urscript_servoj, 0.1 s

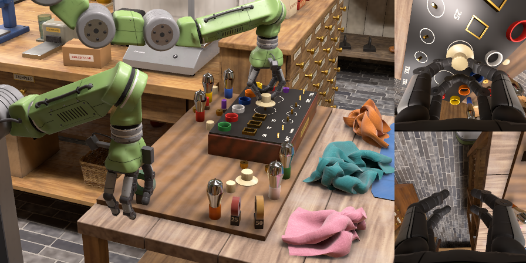R joints -2 -15 85 44 116 153 28, 503 -179 152, 0 0 -100, 0 100 0, 40, tips 18 -28 146, 18 28 146, -18 28 146, -18 -28 146. L joints 34 42 28 33 43 -129 42, 565 541 132, -3 6 -100, -86 -51 0, 22, tips 18 18 145, 18 -20 146, -18 -4 145, -18 4 145. Torso joints 759. Base. Camera 1036 -1121 821, -34 84 -43, 93 38 0
servoj([-0.0412, -0.2536, 1.4811, 0.7757, 2.0173, 2.6714, 0.4878]) # right
rq_move(175) # right
set_thumb([0.018, -0.028, 0.146]) # right
set_index([0.018, 0.028, 0.146]) # right
set_middle([-0.018, 0.028, 0.146]) # right
set_ring([-0.018, -0.028, 0.146]) # right
servoj([0.5893, 0.7379, 0.4953, 0.5723, 0.7422, -2.2539, 0.7386]) # left
rq_move(211) # left
set_thumb([0.018, 0.018, 0.145]) # left
set_index([0.018, -0.020, 0.146]) # left
set_middle([-0.018, -0.004, 0.145]) # left
set_ring([-0.018, 0.004, 0.145]) # left
set_torso([0.759])
set_base([0.000, 0.000, 0.0000])

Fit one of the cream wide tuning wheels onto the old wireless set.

rq_move(174) # right
set_index([0.018, 0.028, 0.147]) # right
set_middle([-0.018, 0.028, 0.147]) # right
set_ring([-0.018, -0.028, 0.147]) # right
servoj([0.5908, 0.7248, 0.4957, 0.5852, 0.7364, -2.2423, 0.7304]) # left
rq_move(241) # left
set_thumb([0.018, -0.019, 0.122]) # left
set_index([0.018, 0.032, 0.107]) # left
set_middle([-0.018, 0.043, 0.100]) # left
set_ring([-0.018, -0.043, 0.100]) # left
set_base([0.000, 0.000, -0.0001])
